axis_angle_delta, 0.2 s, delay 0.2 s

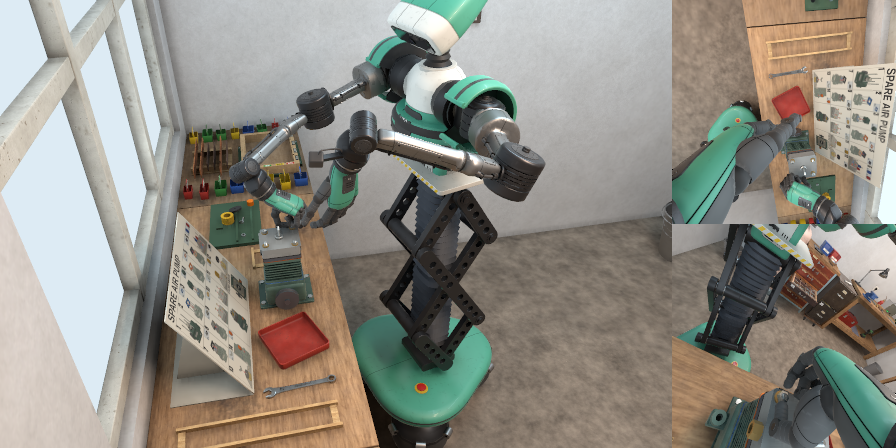R 466 41 191, -1 1 -100, -92 39 1, 8, tips 17 30 106, 18 64 108, 6 43 74, -10 41 66, -21 39 60. L 501 302 450, 32 -85 -41, 8 -41 91, 10, tips 69 -88 87, 29 -109 120, 5 -116 127, -18 -110 121, -41 -93 104. Base. Camera 838 1257 1057, -31 -77 -56, -91 40 -4

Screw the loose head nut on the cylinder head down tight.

right position: 0.0 -0.1 0.0; rotation: -0.01 0.00 -1.00 5.7; gripper: 0.5; thumb: 0.0 -0.1 0.0; index: 0.1 -0.8 0.0; middle: 0.0 0.0 0.0; ring: 0.0 0.0 0.0; little: 0.0 0.0 0.0
left position: 0.0 0.0 0.0; gripper: 1.0; thumb: -0.1 0.1 0.0; index: 0.0 0.0 0.0; middle: 0.0 0.0 0.0; ring: 0.0 0.0 0.0; little: 0.0 0.0 0.0
base: 0.0 0.0 0.0
